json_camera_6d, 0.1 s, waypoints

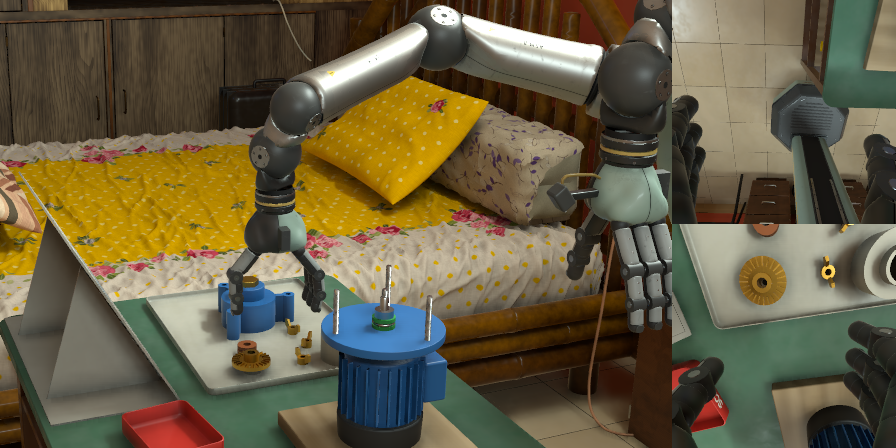R -93 116 1697, -2 95 32, 95 -9 31, 99, tips 0 -59 145, 23 58 146, 0 58 147, -23 58 147. L 305 72 1230, -2 95 31, -37 -30 88, 126, tips 0 76 145, 23 -74 147, 0 -74 147, -23 -74 147. Base. Camera 781, 2 -95 -31
{"right": {"position": [-0.093, 0.116, 1.697], "rotation": [-0.325, -0.307, 0.894, 0.946, -0.086, 0.314], "gripper": 0.099, "thumb": [0.000, -0.059, 0.145], "index": [0.023, 0.058, 0.146], "middle": [0.000, 0.058, 0.147], "ring": [-0.023, 0.058, 0.147]}, "left": {"position": [0.305, 0.072, 1.230], "rotation": [-0.930, 0.093, -0.355, -0.366, -0.297, 0.882], "gripper": 0.126, "thumb": [0.000, 0.076, 0.145], "index": [0.023, -0.074, 0.147], "middle": [0.000, -0.074, 0.147], "ring": [-0.023, -0.074, 0.147]}, "base": [0.000, 0.000, 0.000]}

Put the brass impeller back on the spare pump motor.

{"right": {"position": [-0.112, 0.131, 1.719], "rotation": [-0.353, -0.313, 0.882, 0.935, -0.092, 0.342], "gripper": 0.099, "thumb": [0.000, -0.060, 0.144], "index": [0.023, 0.057, 0.146], "middle": [0.000, 0.057, 0.146], "ring": [-0.023, 0.058, 0.146]}, "left": {"position": [0.305, 0.073, 1.229], "rotation": [-0.930, 0.094, -0.355, -0.367, -0.297, 0.882], "gripper": 0.126, "thumb": [0.000, 0.076, 0.145], "index": [0.023, -0.074, 0.147], "middle": [0.000, -0.074, 0.147], "ring": [-0.023, -0.074, 0.147]}, "base": [0.000, 0.000, 0.000]}
